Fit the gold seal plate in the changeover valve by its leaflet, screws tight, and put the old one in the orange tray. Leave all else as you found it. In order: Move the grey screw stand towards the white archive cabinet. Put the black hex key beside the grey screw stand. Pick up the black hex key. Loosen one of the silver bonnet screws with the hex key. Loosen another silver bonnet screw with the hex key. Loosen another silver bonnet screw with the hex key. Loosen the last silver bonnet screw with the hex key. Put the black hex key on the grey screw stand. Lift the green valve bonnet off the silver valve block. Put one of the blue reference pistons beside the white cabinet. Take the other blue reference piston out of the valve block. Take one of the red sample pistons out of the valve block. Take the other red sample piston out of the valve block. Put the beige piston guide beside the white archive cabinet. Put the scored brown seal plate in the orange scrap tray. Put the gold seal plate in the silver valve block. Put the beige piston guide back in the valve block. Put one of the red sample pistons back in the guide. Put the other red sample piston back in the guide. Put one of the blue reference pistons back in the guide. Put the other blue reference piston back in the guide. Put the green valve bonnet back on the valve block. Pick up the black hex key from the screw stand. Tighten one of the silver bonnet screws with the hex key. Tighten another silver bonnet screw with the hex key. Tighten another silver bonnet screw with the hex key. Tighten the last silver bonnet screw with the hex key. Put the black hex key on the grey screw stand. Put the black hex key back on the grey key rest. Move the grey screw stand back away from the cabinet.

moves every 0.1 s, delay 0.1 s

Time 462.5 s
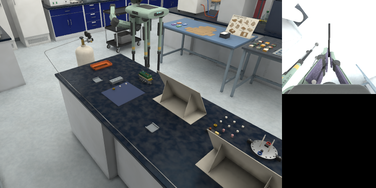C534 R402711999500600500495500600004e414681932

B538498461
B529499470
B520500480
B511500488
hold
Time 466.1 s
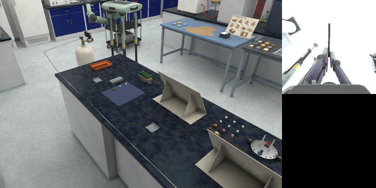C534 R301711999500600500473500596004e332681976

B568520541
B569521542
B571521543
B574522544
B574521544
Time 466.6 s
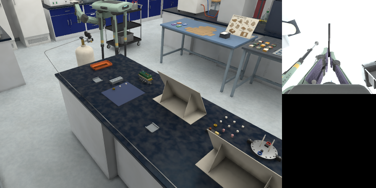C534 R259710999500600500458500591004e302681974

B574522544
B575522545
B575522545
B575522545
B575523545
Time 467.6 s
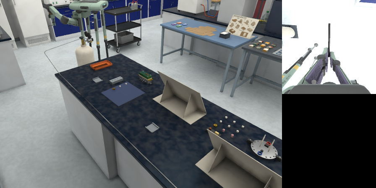C534 R176711999500600500431500572004e240681955

B571521543
B572521543
B569520542
B569521542
B567520540
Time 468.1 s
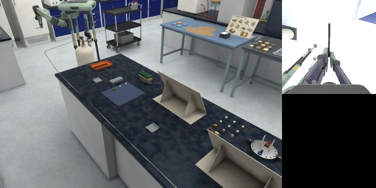C534 R141711982500600500420500560004e213681938

B566519539
B563518537
B562518537
B560517536
B557516534
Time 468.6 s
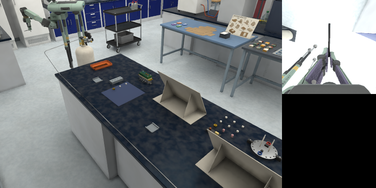C534 R114711953500600500412500548004e192681920

B554515532
B554515532
B550514530
B547514529
B544513527
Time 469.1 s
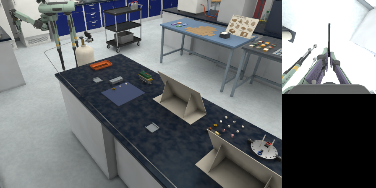C534 R094711926500600500407500537004e176681902

B542512525
B539510523
B536509521
B532509519
B530508518
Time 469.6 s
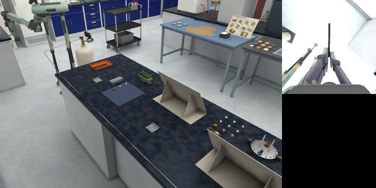C534 R082711904500600500404500528004e166681888

B527507516
B524506514
B520505512
B517505510
B513504508
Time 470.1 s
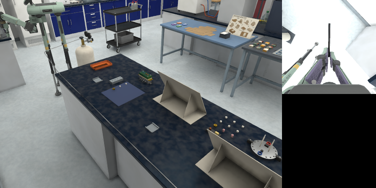C534 R076711889500600500403500523004e160681878

B509502505
B506501503
hold
hold
hold
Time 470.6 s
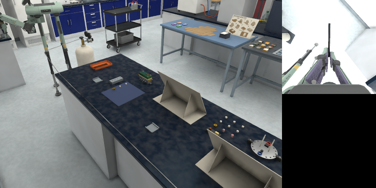C534 R074711885500600500402500521004e158681875

hold
hold
hold
B501500501
B504501503
B508503506
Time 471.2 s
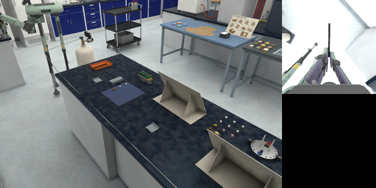C534 R074711885500600500402500521004e158681875

B512504509
B516505512
B519506515
B523508518
B526509520
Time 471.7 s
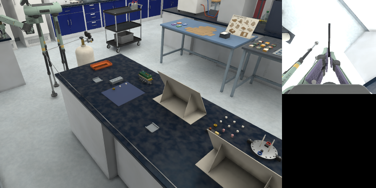C534 R072711877500600500402500517004e156681870

B529510523
B532511525
B535512528
B538513530
B542515533
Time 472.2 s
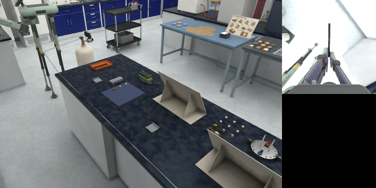C534 R069711856500600500400500509004e154681857

B544516534
B547517537
B549518539
B553519542
B554520543
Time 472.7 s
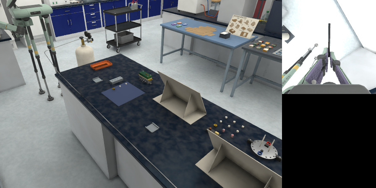C534 R068711825500600500400500496004e152681837

B556521544
B560522547
B561522548
B564523551
B565524552
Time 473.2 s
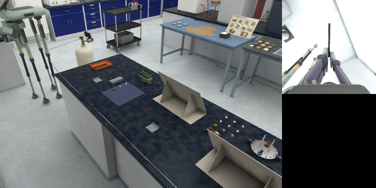C534 R072711786500600500402500479004e153681812

B566525552
B568526554
B569526554
B570526555
B571527556
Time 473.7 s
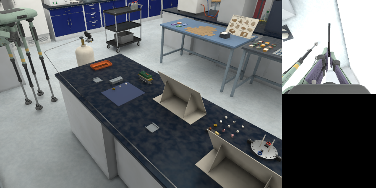C534 R086711742500600500408500460004e160681783

B571527557
B572527557
B572527557
B573528557
B574528559
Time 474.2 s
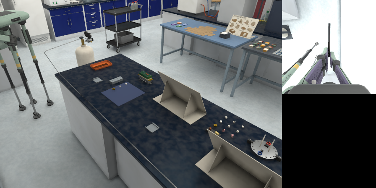C534 R109711698500600500418500442004e173681754

B572527558
B573528558
B573528557
B573528558
B572527558
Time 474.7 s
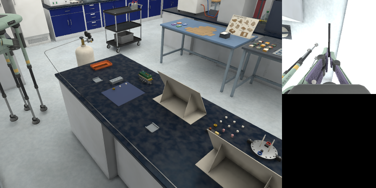C534 R142711660500600500433500426004e193681728

B570526555
B569526554
B568526554
B566525553
B565524552
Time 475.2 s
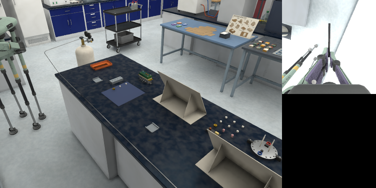C534 R182711630500600500449500414004e217681707

B563523550
B563523550
B561522548
B557521545
B555520543
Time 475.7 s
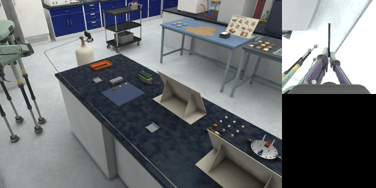C534 R221711611500600500466500406004e242681693

B553519541
B551518540
B549518539
B545516535
B544515534
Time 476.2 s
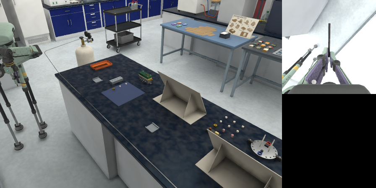C534 R256711601500600500481500402004e264681685

B540514532
B537513530
B534512527
B531511524
B528510521
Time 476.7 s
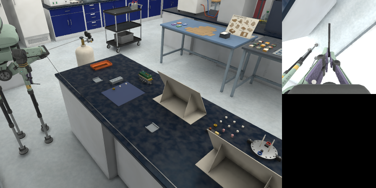C534 R282711597500600500492500400004e281681682

B524508518
B521507516
B517505514
B513504511
B510503508
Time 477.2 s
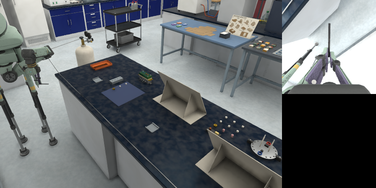C534 R298711596500600500499500400004e291681681

B507502505
hold
hold
hold
hold
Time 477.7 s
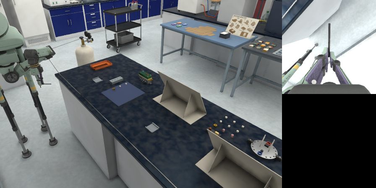C534 R302711596500600500501500400004e293681680

hold
B501500502
B507498508
B517495518
B528493529
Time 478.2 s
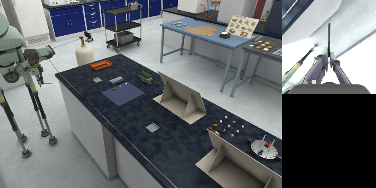C534 R303711596500600500502500400004e294681680

B538491540
B547489550
B554488557
B559487562
B563486567
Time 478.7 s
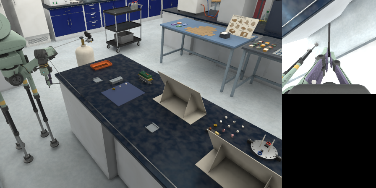C534 R323711595500600500517500401004e301681677

B567486572
B567486571
B567486572
B564486568
B561487565
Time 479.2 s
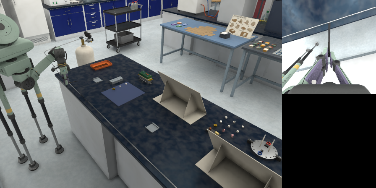C534 R356711600500600500542500409004e314681673

B556488559
B549489553
B540491543
B531492533
B522494523
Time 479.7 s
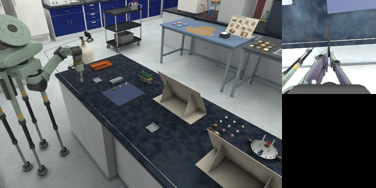C534 R381711610500600500560500420004e324681673

B511497512
hold
hold
hold
hold
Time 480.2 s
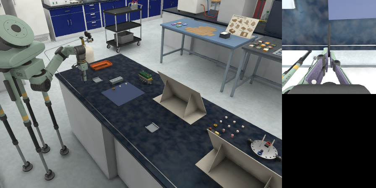C534 R386711613500600500563500422004e327681673

hold
hold
hold
B501497505
B504493512
B507488522
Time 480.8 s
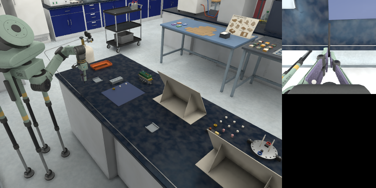C534 R386711614500600500564500423004e326681673

B510483530
B513478538
B515474544
B517470552
B520467558
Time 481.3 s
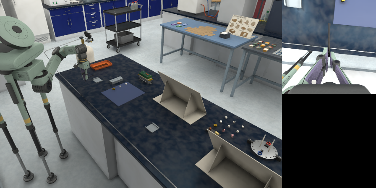C534 R388711619500600500573500432004e321681671

B522464564
B523462566
B525460572
B526459574
B527457576
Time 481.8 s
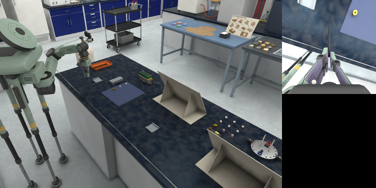C534 R388711630500600500588500452004e311681665

B527457576
B527457577
B526459574
B525460571
B524462569
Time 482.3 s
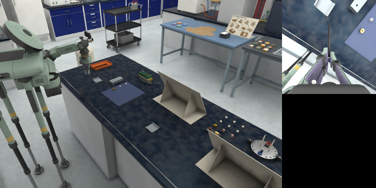C534 R386711642500600500597500478004e302681655

B523464565
B521466559
B517470551
B515474547
B513478539
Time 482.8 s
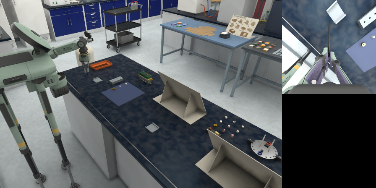C534 R381711651500600500600500500004e297681645

B511482532
B507487523
B504492514
hold
hold
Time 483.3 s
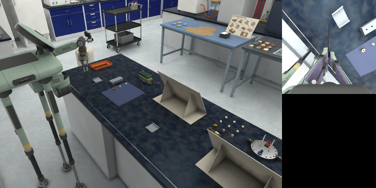C534 R379711655500600500600500509004e296681640

hold
hold
hold
R507498503500493500500
R515497507500485500500
R525498511500476500500
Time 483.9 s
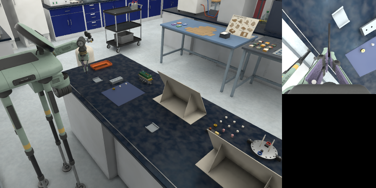C534 R380711655500600500599500512004e296680640

R532500514500469500500e527484512
R541503518501461500500e535491520
R547507521501454500500e542497524
R548511521501452499500e543494519
R548514521501451499500e542497517
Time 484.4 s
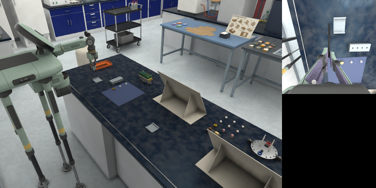C534 R398711664499600499574501568004e313674648

R547519520501452499500e541502517
R544525520501452499500e539505515
R540530518501452499500e535514515
R533533515501455499500e529516513
R525534511501461500500e522512509
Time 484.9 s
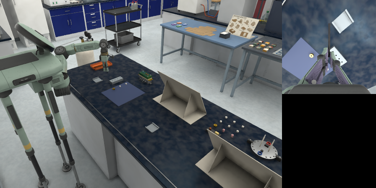C534 R422723674500600499493501600004e335675657

R516531507501468500500
R508525503501476499500
R503518501501484499500
R500509500500492500500
R500503500500497500500
